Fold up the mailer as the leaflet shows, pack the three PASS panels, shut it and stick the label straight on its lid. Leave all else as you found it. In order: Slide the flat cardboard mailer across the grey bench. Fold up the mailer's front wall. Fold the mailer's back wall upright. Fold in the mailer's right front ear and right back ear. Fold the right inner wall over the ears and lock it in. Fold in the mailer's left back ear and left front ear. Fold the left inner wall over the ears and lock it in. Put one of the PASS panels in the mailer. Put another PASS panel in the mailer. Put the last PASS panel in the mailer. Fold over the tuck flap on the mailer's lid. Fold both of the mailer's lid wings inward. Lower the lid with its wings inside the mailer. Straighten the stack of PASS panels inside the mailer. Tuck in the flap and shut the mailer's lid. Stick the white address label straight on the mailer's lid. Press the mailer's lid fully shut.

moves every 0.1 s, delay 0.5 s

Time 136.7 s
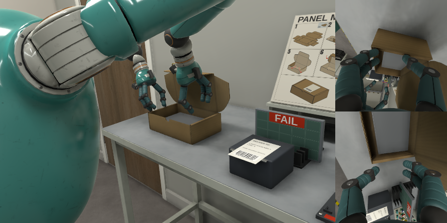C517 R527556461524594525569465563052t500465645i512534647m488534647e537471383 L485567509534586462565507575051t500534645i512465646m488466647e391510532

R530499530501477499500
R526499542500474500500
R522500544500473500500
R512501540500472500500
R501501535501469499500
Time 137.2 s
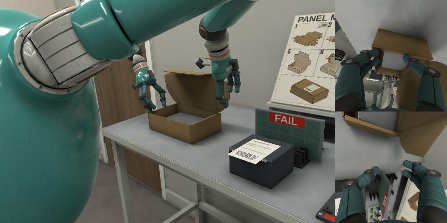C517 R547550455524589538549455575052t500465645i512534647m488534647e540471365 L485567508534586462565508575052t500535645i512466646m488466647e391510532

R493500532501468499500
R490500528501470499500e496517530
R492501518501481500500 Lt500506502
R498501507501493500500
hold
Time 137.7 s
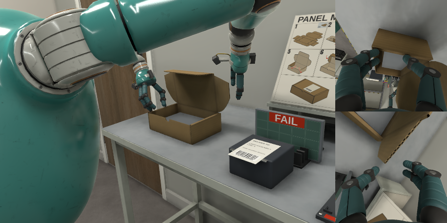C517 R556550476503589545508455589052t500465645i512534647m488534647e542481377 L485567508533586462565508575052t500535645i512466647m488466647e391510532

hold
hold
hold
hold
R502501502
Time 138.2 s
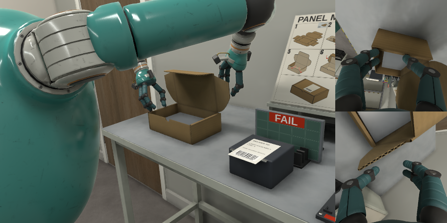C517 R552550485487589544476454586052t500465645i512534647m488534647e540489388 L485567509534586462565507575052t500535646i512466647m488466647e391510532

R504502503499500500500
Lt500507501
hold
R501501501
hold
R499501500500501500500
R492501494500506500500 Li500503500
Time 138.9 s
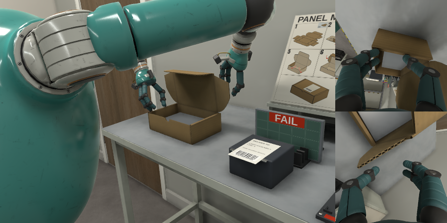C517 R553550485488589544476455586052t500465645i512534647m488534647e540489389 L485567508534586462565507575052t500535646i512466647m488466647e391510532

R487501488500513500500
R488499486500520500500
R489499486499524500500e498474485 Lt500507501
R488498488499527500500e495472492
R485498490499530501500e492472499
R481496495500531501500
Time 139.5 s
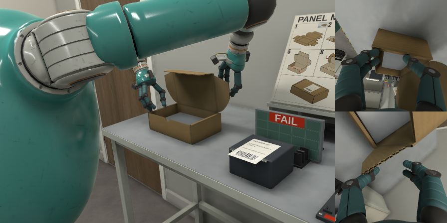C517 R550550482492589545485454588052t500465645i512534647m488534647e541486384 L485567508534586462565507575052t500535646i512466646m488466647e391510532

R480497499501530502500 Li500503501
R481499503505529507500t500501500
R484499507510527513500
R487500514513523517500t500501500 Li500503502
R495502513512518516500e504508497 Lt500505501
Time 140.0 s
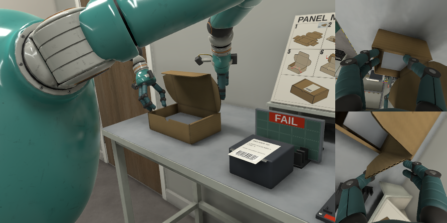C517 R544549476513589544524454586053t500464645i512534647m488534647e539475380 L485567509533586462565508575053t500536646i512466646m488466647e391510532

R510504496507514510500t500501500e505505486 Lt500504500
R520507478501509507500e506504476
R517511472497505510500
R505517474495502516500 Li500502502
R493519479494500522500 Lt500497500i500503500m500503499
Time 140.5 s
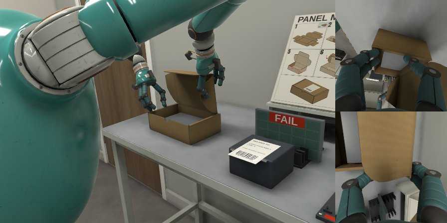C517 R535549479516585551571454554052t500465646i512534647m488534647e538472382 L485567508533586462565508575053t500536646i512466646m488466647e391510532

R486520481494499527500 Lt500493499i500506500m500506499
R482521482494498528500t500499500 Lt500489498i500508499m500508498
R484518484495498525500 Lt500491499
R491510491497498515500 Li500507500m500502500
Lt500497501i500505501m500498501
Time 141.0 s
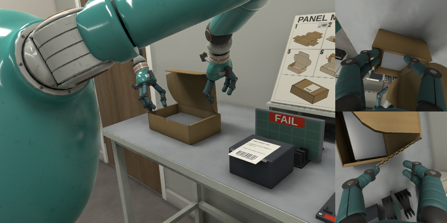C517 R540554467504588547583471548051t500466646i512534647m488534647e541475372 L485567508533586461565509575054t500537645i512466646m488466647e392510532

Lt500499501i500504501m500496501
Lt500501501i500504501m500496501
Li500503501
Lt500502500m500497500
hold
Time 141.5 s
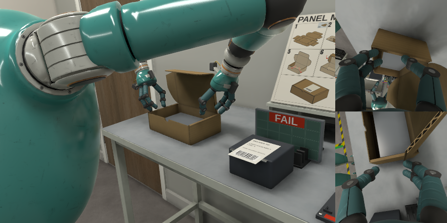C517 R532562459468587539585509551052t500465646i512534647m488534647e544488366 L485568509533586462565509575045t500531644i512465645m488473645e392510532

Lt500503501
Li500502501
hold
R500501501
R499501501
Lm500499500
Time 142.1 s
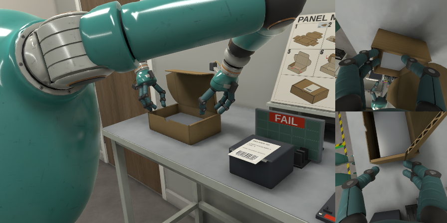C517 R532562459468587538585509551052t500465646i512534647m488534647e544488366 L485568509533586462565509576048t500531644i512465645m488468646e392510532

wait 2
R493506504500501500500
R485511507500502500500
R481513508e499499511
R482514508500502500500 Lt500503501
R489519505
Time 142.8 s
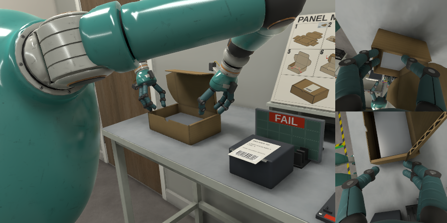C517 R531562459468587538585509551052t500465646i512534647m488534647e544488367 L485568509533586462565508576048t500531644i512465645m488467646e391510532

R496524502 L498511500
R501516501 L497498502500503501500
R500513499 L495485505502506500500
L496477516512511499500i500500501
Rt500502500i500504502 L494480526522516500500t500501500
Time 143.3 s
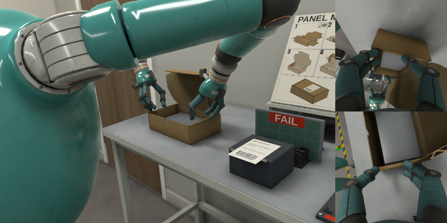C517 R523569462470587540587508549052t500465646i512534647m488534647e544489371 L485568509533586462565508576048t500531644i512465645m488467646e391510532

Rt500503500 L493484530527518500500
Ri500505502 L492485531527518500500
L492486532528517500500
Rt500504501i500506503 L493487531527517500500
L497488529526518500500
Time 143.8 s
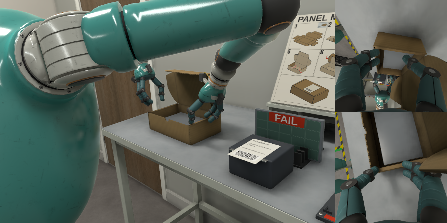C517 R523570463469586541587508549053t500463645i512531645m488534647e544490371 L482560515527592472576497565051t500534645i512466646m488467646e392504533

Ri500507503 L504490527523519499500e500488499
Rt500504500 L521495523514522499500
Ri500507502 L537498519505525499500
Ri500508502 L547501515501527500500
Rt500504500 L548501511500528500500
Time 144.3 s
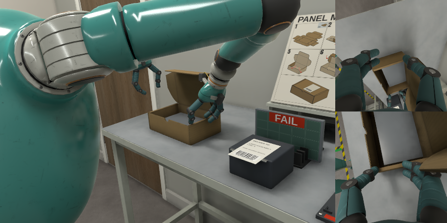C517 R523570463470586541587508549052t500464645i512532646m488534647e544490371 L478553530524597509591474533051t500535645i512466647m488467646e390497533

L541502501500530499500
Ri500509503 L534501492500532499500
L530501485500532499500
L526501483500530499500
Ri500510502 L515501489501519499500
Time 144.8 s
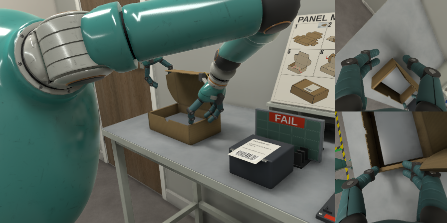C517 R523570462470586541587508549052t500464646i512532646m488534647e544490371 L496550541532594512594470481051t500535645i512466647m488467646e403497531

Rt500505499 L506501497501507500500
Ri500511502 L501501501500501500500
hold
hold
Ri500511503
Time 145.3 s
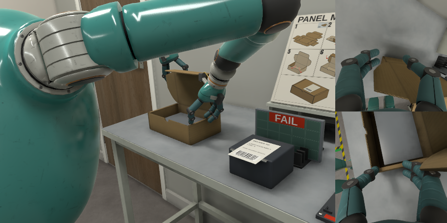C517 R523570462470586541587507548052t500464646i512532646m488534647e544490371 L510550534535594494572469438051t500535645i512466647m488467646e415501528

hold
hold
Ri500512503
hold
L502503503
hold
Rt500504500i500513503
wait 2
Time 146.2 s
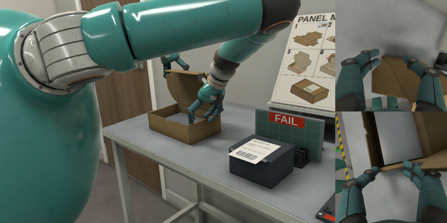C517 R523570462470586542587507548052t500465645i512533646m488534647e544490371 L510550534535594494571470436051t500535645i512466647m488467646e416501527

R500513500497499501500 L497502494500495500500
Ri500514502 L492502488500490500500
L488500490500483501500
L486499493499477501500
L486498492499473500500
Ri500515502 L486498490500471500500
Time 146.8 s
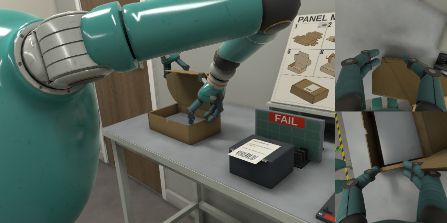C517 R523570462470586542587507548052t500465646i512533646m488534647e544490371 L510551533535594495573469438051t500535645i512466647m488467646e416501527

L489497485500470501500m500502500
Rt500501500 L493496482498470501500
Rt500499500i500516503 L497497481492471497500
L501499482486473493500m500503500e498500501
Rt500498500 L508501484482477492500
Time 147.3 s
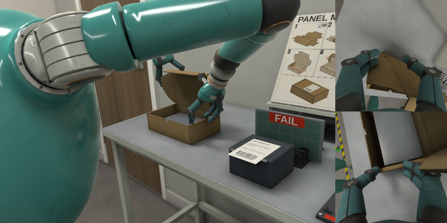C517 R523570463470586541587507549050t500467645i512533646m488534647e544490371 L503550529535593508590469469052t500535645i512466647m488464646e409498530

Ri500517503 L514500488482482492500
Rt500498500 L510500501494496499500m500503500
R501510497 L502500516509511506500
R504503493i500518503 L498500523517518509500m500504499
R509495490497500501500t500499500 L497502524517517510500
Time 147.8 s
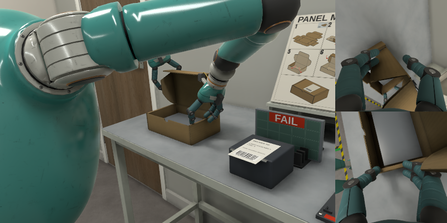C517 R523570463471586542587506549049t500467645i512533646m488534647e544490371 L501549519536593511589462527052t500535645i512466647m488465647e407497530

R516485490498500494500 L498501515511511507500m500502500
R520475493499498486500i500502500e495472493 Lm500499500
R520474498500497478500i500489498e492465500 Lm500498500
R520478503501496472500i500485498 Lm500498500
R521480507501496470500i500487497 L500503501
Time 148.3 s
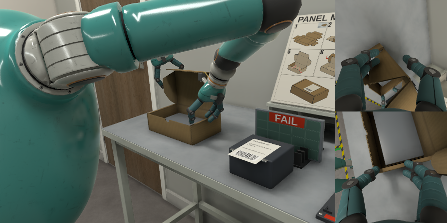C517 R524569461470586541587507549054t500466645i512540648m488534647e544489370 L502549525532594516593466513051t500535645i512466647m488467647e410497529

R522481509501495470500i500492498
R521484515498489475500i500497499
R518487523494482481500i500501500
R509490531492480487500i500502501
R500493533494481492500
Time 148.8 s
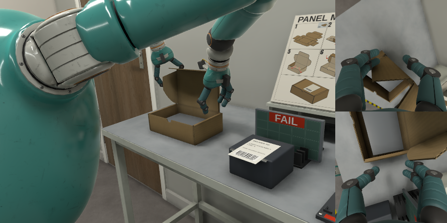C517 R536556460506591541579471553052t500465645i512535647m488534647e540473369 L502549527529594520595470505051t500535645i512466647m488467646e411495529

R497497521497488496500e495499520 L500501500
R499499507499496499500
R500500501
Rt500501500
hold
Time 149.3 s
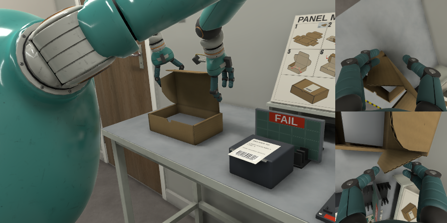C517 R543549473523589540547454575053t500464645i512534647m488534647e537469382 L502549528529594520595470505051t500535645i512466647m488466646e411495529

hold
hold
hold
R500501499 L499500499
hold
Rt500501500
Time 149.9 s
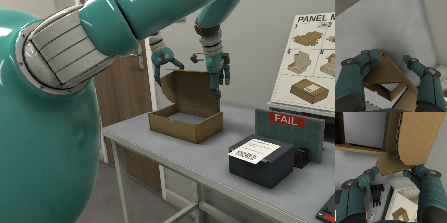C517 R543549475522589540544454577053t500464645i512534647m488534647e536469384 L502549527529594520595470505051t500535645i512466647m488466646e411495529

hold
Rt500501500
R500501501 L500501500500499500500
R503500506500497500500 L499501501500496500500
R507500511500494500500 L498501502500492500500
R509500514500493500500 L498501502500490500500
R508500514500494500500 L499502501500490500500
R500500511501498499500 L503501494501492500500
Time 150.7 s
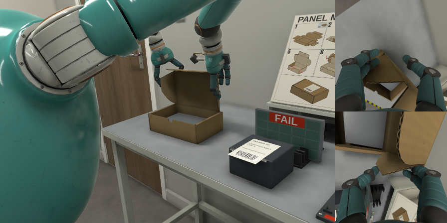C517 R543549475522589540544455577052t500465646i512534647m488534647e536469383 L502549527529594520595470505051t500535645i512466647m488466646e411495529

R490500508502503498500 L506500486501493499500
R482502504505507496500 L505500480503493497500
R477504500507508493500 L501502477504493495500
R475508492510505489500 L492505476506495494500
R472511485513500487500e502500494 L485507475507498492500m500503500
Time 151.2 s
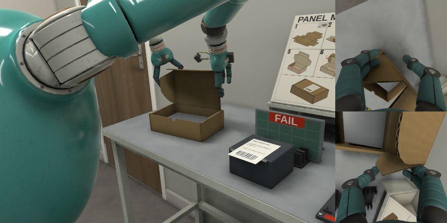C517 R546549481519589541537455581052t500465646i512534647m488534647e537472386 L501549528526594524593469520051t500535645i512466647m488466646e412495529

R469514482515497485500e507513494 L482510475508499491500m500503500
R468517481515497483500t500499500e510527500 L481512475509498491500
R469519482516497483500i500495499e510537507 L480514476509498492500m500503500
R473521483515497483500i500493499e507542513 L482516480509498492500m500503500
R478521486511497487500i500489499e504538514 L487515485507498494500m500503500
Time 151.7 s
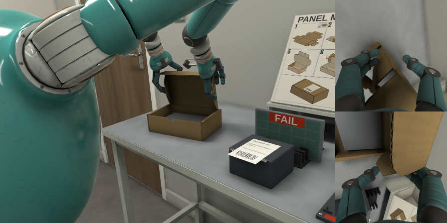C517 R538551478537577551538437568053t500465646i512537647m488534647e535469386 L498551517532588535587458525052t500535645i512466647m488464647e412496529

R485516492504497493500t500506499i500491500m500496499 L495509492
Rt500515497i500483500m500489498
Rt500524493i500472499m500482496
Rt500522493i500467499m500483496 L501508499
R494508500t500510497i500470500m500493499 L498506500m500502501
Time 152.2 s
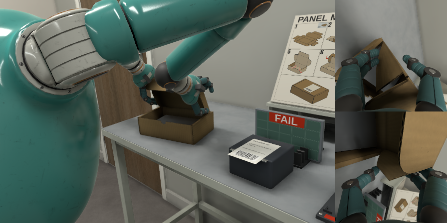C517 R528557469554547570518413545059t500465646i512548645m488534647e540486387 L488557507547574548578440517053t500536645i512466647m488466646e408501530

R496506500t500497502i500475501m500505502 L491501503t500497501
R497505499t500491503i500478501m500511503 L481498510
Rt500488503i500485500m500511502 L470499521e467490507
R500499501t500485503i500501501m500512502 L465501526500498500500t500497500e455488507
L470503521494498500500e454489504
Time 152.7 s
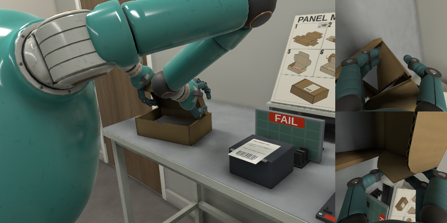C517 R528558469553546571517412544033t500484641i512550644m488517643e541487387 L488557506547575547578440518053t500537645i512466647m488466646e408501530

L484504511493498500500
Rt500497500 Lm500503499
L499504501
hold
L500500500500500500500t500499499
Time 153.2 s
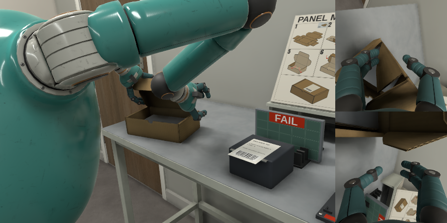C517 R527560469553547571514413547047t500468645i512532646m488531646e540487388 L474556514544577545579442522052t500535646i512466647m488466647e390496533

hold
hold
R500500500 L500501500t500501500
hold
Lm500501499
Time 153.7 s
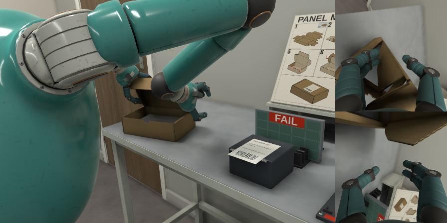C517 R527560469553547571514413547052t500465645i512534646m488533647e540487388 L473556515543579544579443524050t500534646i512466647m488467647e388496533

L499502501499500499500
L497504503497500499500
R500501500 L496508502490498499500m500502500
L496511500479495500500t500500501
R500501501 L496514498472494501500
L496515498469494501500
L496515497469494501500m500500501
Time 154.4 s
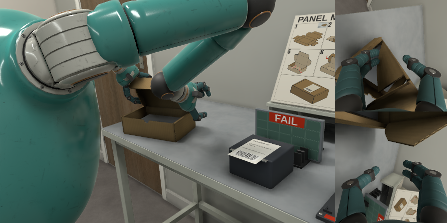C517 R527559469553547571514413547052t500465645i512534646m488533647e540487388 L473556515544579544579443524052t500535645i512466647m488466646e388496533

L497514497469493501500t500499500
L496517496469494502500t500496500m500499500
L496519496469494502500t500493500
L496518496475496503500t500489500m500499500
L496516496t500486500
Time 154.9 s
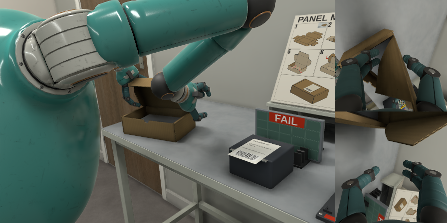C517 R527560469553547571514413547052t500465645i512534646m488533647e540488388 L471561513541590515576457548052t500536646i512466647m488467646e379495532

L496516495494500505500t500485500
Lt500483500
Lt500482500
Lt500481499m500502500
Lt500479499
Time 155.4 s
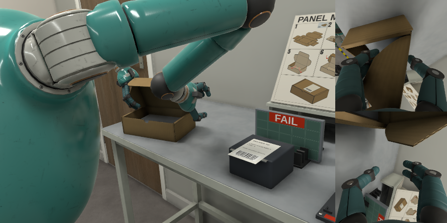C517 R527560469553547571514413547052t500465645i512534646m488533647e540488388 L471564512545586474569485571061t500544645i512466647m488465647e372498531

Lt500478499
Lt500477498
Lt500478498m500503499
Lt500480498
R501498502 Lt500480498m500505500
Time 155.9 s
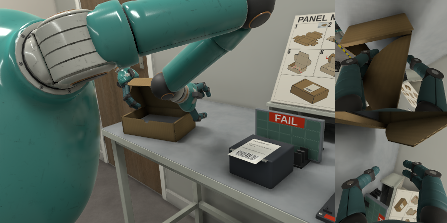C517 R527560469553547571514413547052t500465645i512534646m488533647e540488388 L471564512546585474569485571060t500542645i512466647m488465647e372498531

Lt500480498m500506500
R501499501 Lt500480497
Lt500479497m500507500
Lm500508500
R500500501500501502500
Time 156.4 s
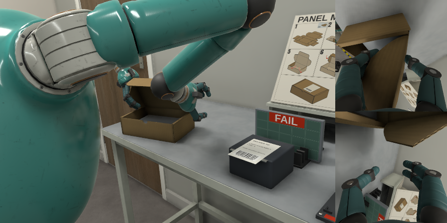C517 R527560469553547571514413547052t500465645i512534646m488533647e540488388 L471564512546585474569485571055t500537646i512466647m488463646e372498531

R496501502501505513500 Lm500509500
R493503503502508523500 Lt500478497
R491503504502510528500e502496489
R491503504501510529500e502495489 Lm500509500
R492502504501510528500e503497487
R492504503502510528500e503500487 Lt500477497
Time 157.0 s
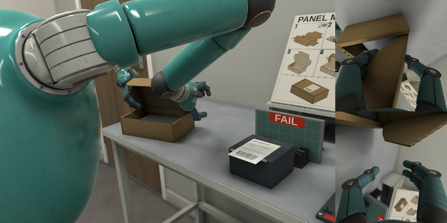C517 R527560469551550569522414546052t500465645i512534646m488533647e540487387 L471564512546585474568485571054t500537645i512466647m488464646e372498531

R492503504502510529500 Lm500509500
R492504504502509529500
R492504503502509528500
R492504503502510528500 Lt500476496m500510500
R492505504502510529500e502504490
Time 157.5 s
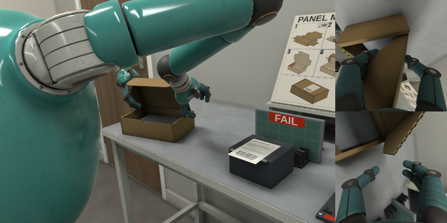C517 R522562470534569563566434536052t500465645i512534646m488533647e542486382 L471564512546585474568485571054t500537646i512466647m488465647e372498531

R494504503501509526500e501504493
R497502502501505515500e501503495 Lm500510499
hold
R500501501 Lt500475495
Lm500510499
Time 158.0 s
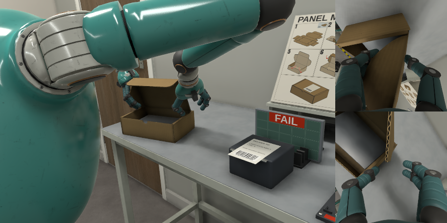C517 R516564472505578562596478519052t500465645i512534646m488533647e543488375 L471564512546585474568485572054t500536646i512466647m488465647e372498531

hold
Lt500475495
hold
hold
Lt500474495
hold
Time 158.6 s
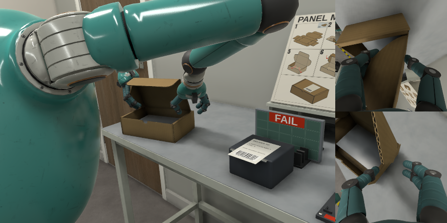C517 R515565472495577563599497513052t500465645i512534646m488533647e544489372 L471564512546585475568485572053t500536646i512466647m488466646e372498531

R500501500
R499502500
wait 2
R500501501 Lt500473494
R499508501 Lm500509500
R499515502
R498519502
R498518502 L495515498t500481496
R499512501 L498508500t500484497
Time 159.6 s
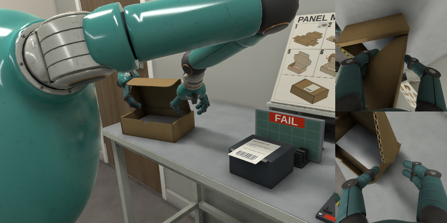C517 R515565472495577563599496513052t500465645i512534646m488533647e544490372 L471564512546585475568485572053t500536646i512466647m488466646e372498531

L501502502t500487498i500498500m500509499
L501502502t500499500i500490500m500499500
Lt500512502i500481500m500488501
Rt500499500 Lt500525503i500476500m500478501
Lt500529502m500477500
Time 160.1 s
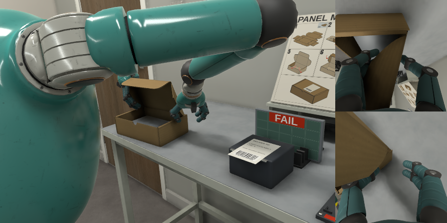C517 R514573472495577563599496513051t500465645i512534646m488533647e544497374 L471563511544585473569487571044t500526644i512466647m488465647e372498532

Lt500524499m500480498
R500501500500500501500t500498501 Lt500514498m500487497
Lm500492498
hold
Rt500497500 Lm500499500
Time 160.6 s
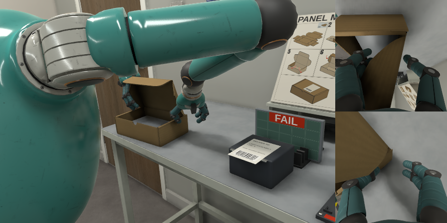C517 R514573472495577563599496513051t500466645i512534646m488533647e544497374 L471563512541586470570491571085t500547648i512443647m488445648e374499532

Lm500502500
Lm500503500
Lm500504500
Lm500504500
Lm500504500
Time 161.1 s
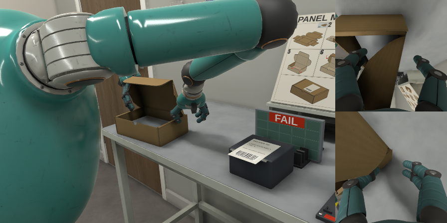C517 R514573472494577563599497513051t500466646i512534646m488533647e544496374 L471563512541586470570491571107t500560646i512440647m488433646e374499532

Lm500503500
Rt500497500 Lm500502500
hold
Lm500501501
Rt500496501 L498501500
L489501505e490493498
L478501511m500501500
R499501501 L469500518
L466501522m500499500
L470500521m500499500
